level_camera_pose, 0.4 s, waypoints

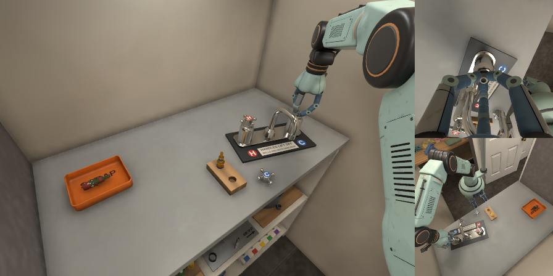R 349 385 625, 0 100 0, 22 0 -97, 9, tips 0 -13 146, 11 7 147, -11 6 146. Base. Camera 490, 3 64 77, 100 -5 0
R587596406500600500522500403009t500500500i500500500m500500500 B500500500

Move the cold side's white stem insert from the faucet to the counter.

R587588406500600500523500403000t500514492i479488485m519489487
